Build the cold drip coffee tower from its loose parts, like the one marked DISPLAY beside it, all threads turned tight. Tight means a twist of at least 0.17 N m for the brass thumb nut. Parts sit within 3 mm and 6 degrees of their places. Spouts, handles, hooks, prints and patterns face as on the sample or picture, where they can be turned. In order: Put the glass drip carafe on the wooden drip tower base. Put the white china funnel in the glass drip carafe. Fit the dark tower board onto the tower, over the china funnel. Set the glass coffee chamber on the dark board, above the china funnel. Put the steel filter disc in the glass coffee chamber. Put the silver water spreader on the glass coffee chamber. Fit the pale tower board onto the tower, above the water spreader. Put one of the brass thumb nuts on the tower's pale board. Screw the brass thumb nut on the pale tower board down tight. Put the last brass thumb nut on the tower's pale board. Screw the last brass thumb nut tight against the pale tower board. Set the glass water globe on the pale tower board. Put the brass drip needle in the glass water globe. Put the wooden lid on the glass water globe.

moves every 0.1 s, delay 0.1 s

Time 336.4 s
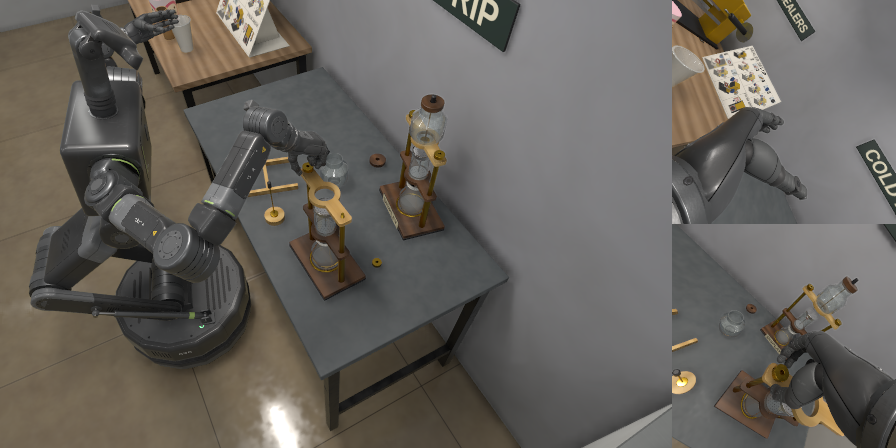C553 R482704448500600500574500567034t515522624i524572626m507571625r490540566l479540558e428685369 L362694605599488493492493401096t515512623i521394624m504394625r487393622l472396602e313774561

R501499500500446500500
R500500500501455500500l500499501
R500500500501466499500t500505500i500494500m500496500e513501517
R500499500500475499500
R500499500499484500500i500494500m500496500
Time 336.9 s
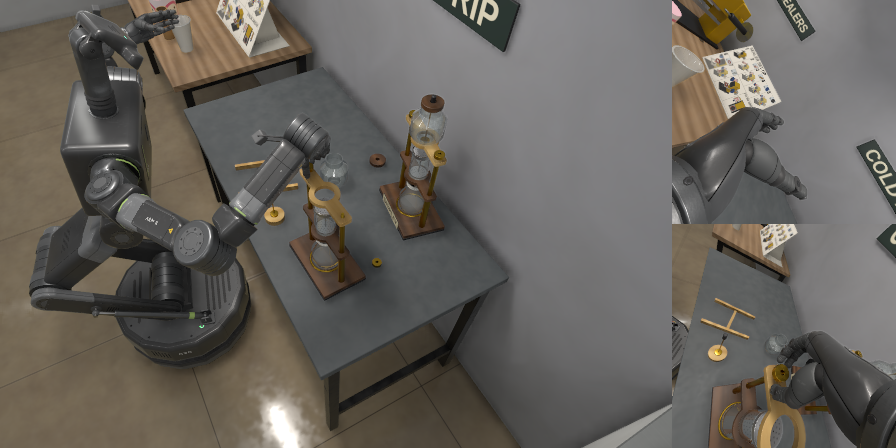C553 R483704448500600501501499600033t515523624i524571626m507571625r490540566l479539560e435689376 L362694605599488493492493401096t515512623i521394624m504394625r487393622l472396602e313774561

R500499500500494500500t500504500i499496500m500495500
R500500499500501500500t500501500i499498500m500499500
R500500499500506500500t500505499i499497499m500499499r500500498l500501499
R500500499499513500500t501507498i499495498m500498499r500500497l501500497
R500500499500524500500l501501497
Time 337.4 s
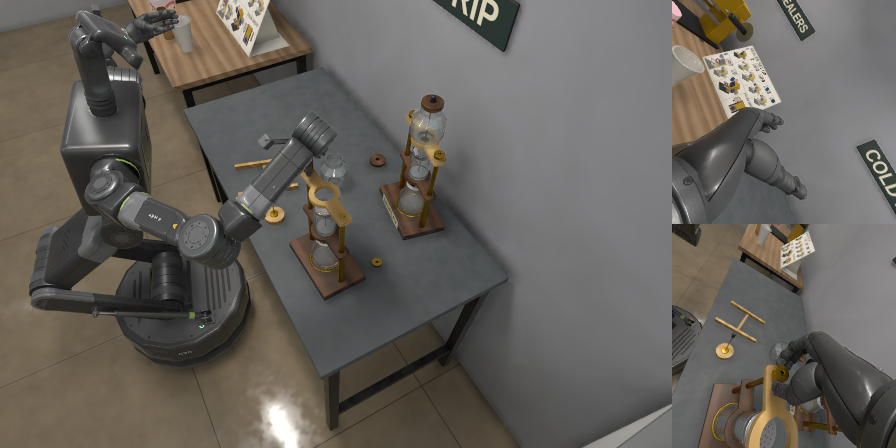C553 R483704448500600501490499599023t515528624i524566626m507566625r490540566l478539559e437688379 L362694605599488493492493401096t515512623i521394624m504394625r487393622l472396602e313774561

R500500499500536500500t501508498i499493498m500495499r500500497
R500499499500548500500r500500497l501500498e480493476
R500499500500555500500l500500498
R500499499500559500500t501510498r500500497l500500498
R500500499500559500500t501511497i499492498m499495498l500500498
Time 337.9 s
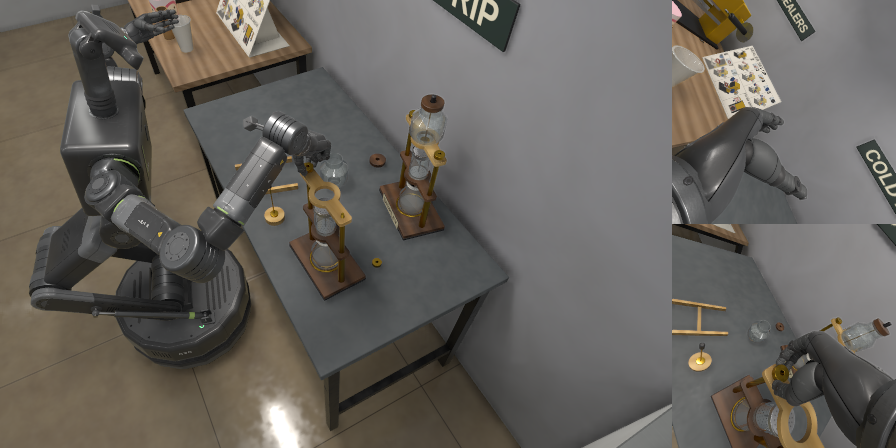C553 R483704448500600500553500585021t515529624i524565625m507565625r490540561l479540555e429686370 L362694605599488493492493401096t515512623i521394624m504394625r487393622l472396602e313774561

R500500500500559500500r500501497l500501498e501478510
R501500500501559500500l500501498
R501499500500558500500r500501498l500501498
R501499500500559500500e516475537
R501499500500559500500t500511497r499501499l500501499e512467543
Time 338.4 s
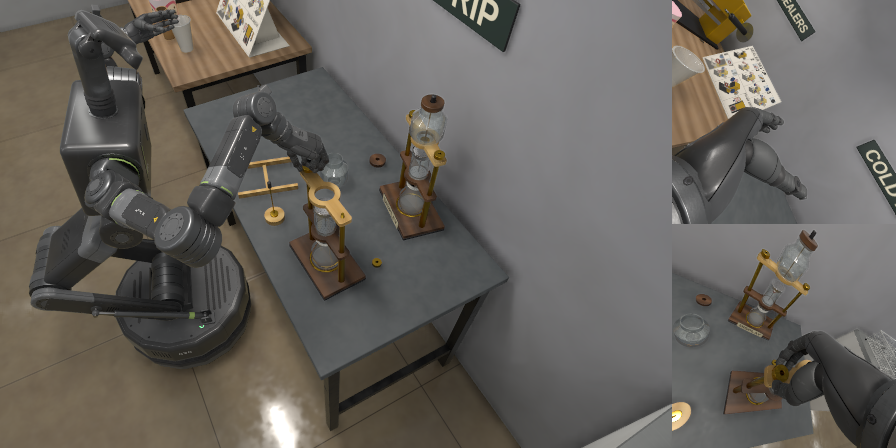C553 R482704448500600500600500500021t515529624i524565625m506565624r490541558l479541552e431676376 L362694605599488493492493401096t515512623i521394624m504394625r487393622l472396602e313774561

R501499499500554500500t500510498i499493499m500497499r499501499l500501499e503460543
R500499499499545500500t500512497m500496499e496459540
R500499499500532500500t501506498i499497499m500498499e494469530
R500499498500520500500t501500500i500500499m500500499r501499501l500499501e496481519
R500499498500509500500t501499500i500501500m500501500
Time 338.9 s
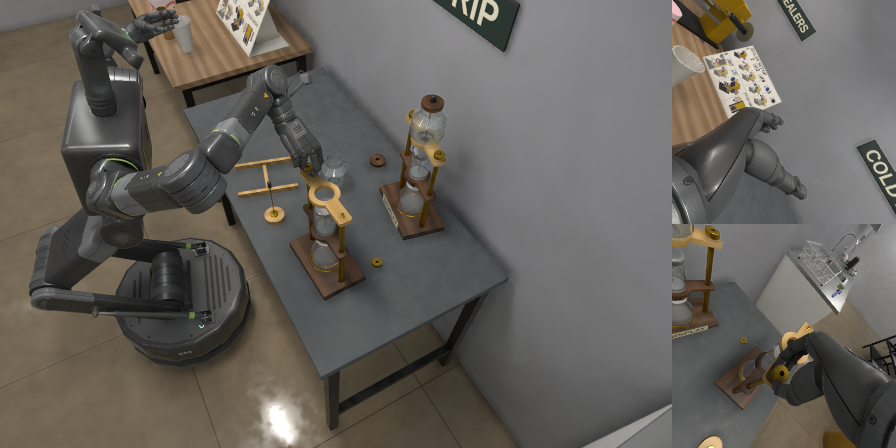C553 R483704448500600500567500426021t514528624i524564626m506564625r490542556l478542551e432659395 L362694605599488493492493401096t515512623i521394624m504394625r487393622l472396602e313774561

R500499498500503500500t500499500i500502500m500502500
R500500499t500499500i500503500m500503501
Rt500498500i500503500m500503500
Rt500497500i500503500m500503500
hold
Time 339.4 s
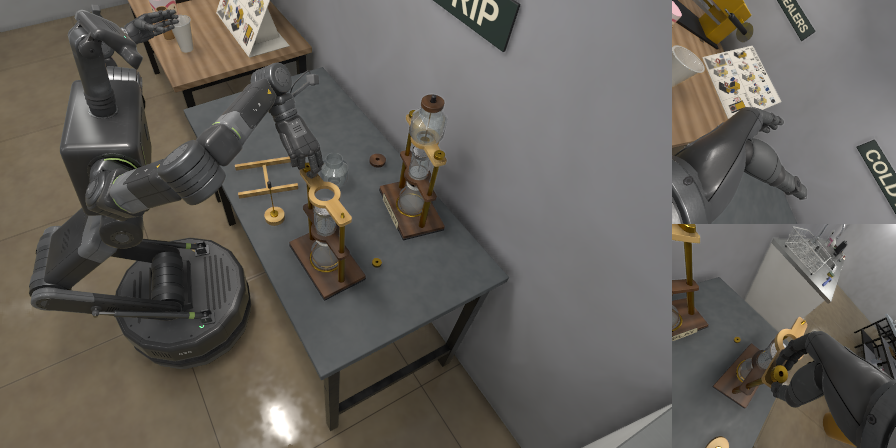C553 R483704448500600500560500420027t515525624i524568625m506567625r491541557l478541552e432657397 L362694605599488493492493401096t515512623i521394624m504394625r487393622l472396602e314774560

Ri500502500m500502500r500499502l501500502
R501500500500493500500i500502500r499499504l500500503e493493497
R501500500500480500500m500502501l500499503e487492486
R500499499500465500500r499501505
R499499498500452500500r500501504l501498503
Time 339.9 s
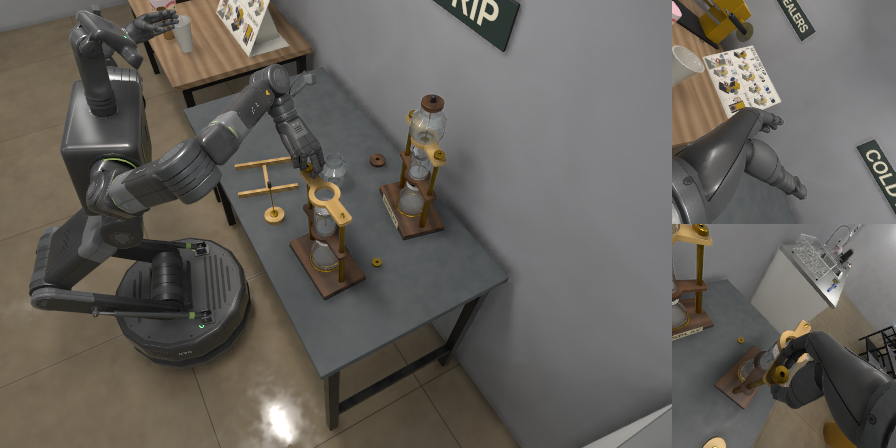C553 R483704448500600500569500428033t515523624i524571625m506570625r490540561l478541555e430655396 L362694605599488493492493401096t515512623i521394624m504394625r487393622l472396602e313774561

R500499498501444500500l501499504
R500500499501442500500r500500502
R501500499500442499500
R501500499500444499500e491530468
R500500500500445500500
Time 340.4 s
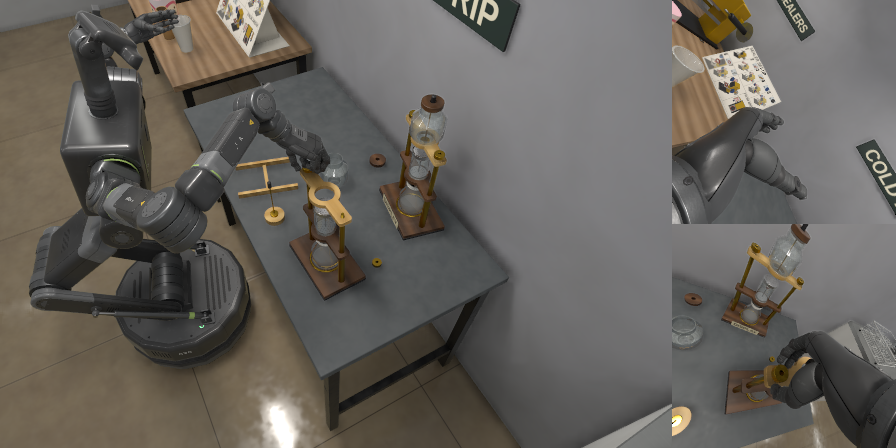C553 R483704448500600500599500511033t515523624i524571625m506571625r490540565l479539559e424668374 L362694605599488493492493401096t515512623i521394624m504394625r487393622l472396602e313774561

R500499500501446500500
R501499500501445500500e511528497
R502500499500444500500
R501501500500445500500
R501500501500452500500
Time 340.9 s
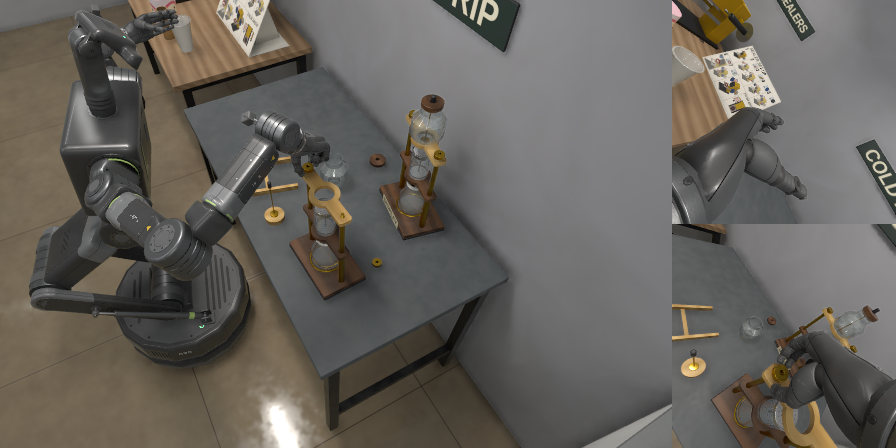C553 R483704448500600500549500587033t515523624i524571625m506571625r490540566l479539559e427680369 L362694605599488493492493401096t515512623i521394624m504394625r487393622l472396602e313774561

R500499501500462500500t500504500i500496500m500496500
R500499500500472500500t500505500i500495500m500495500
R500500500500481500500i500495500m500495500
Rt500504500i500496500m500496500
R500500499500499500500t500501499i499498499m500499499
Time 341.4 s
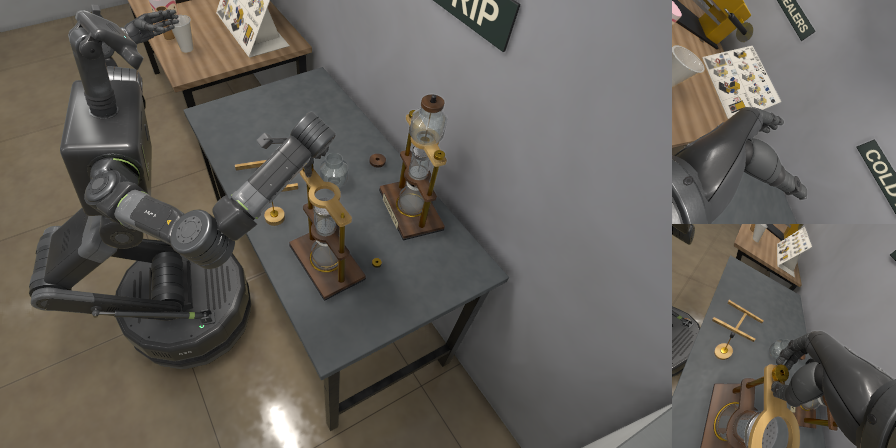C553 R483704448500600500490500599025t515527624i524567626m506567625r490540566l479539559e435684378 L362694605599488493492493401096t515512623i521394624m504394625r487393622l472396602e313774561

R499500499500505500500t501506499i499497499m500497499r500500499l500500499
R500500499500510500500t501510497i499495498m500495498r500500497l501500497
R500499499500520500500t501511497
R500499499500532500500t501511497i499493498m500494498r500500497l501501497e483496480
R500499499500544500500i499493499r500500497l501501498
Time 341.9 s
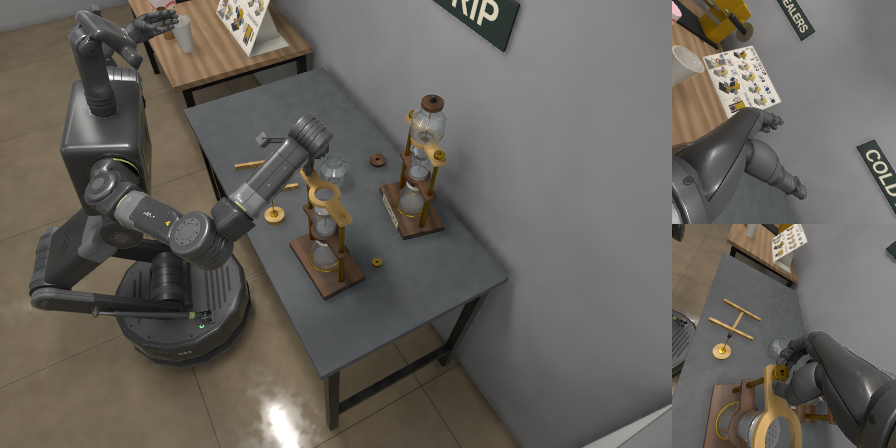C553 R483704448500600500501500600021t515529624i524566625m506565625r490540563l479539557e433684376 L362694605599488493492493401096t515512623i521394624m504394625r487393622l472396602e313774561

R500499500500552500500l500500498
R500499500500555500500r500500497l500500498e483485488
R500499500500556500500l500500498
R500499500500556500500
R501499500500556500500r500501498l500501498
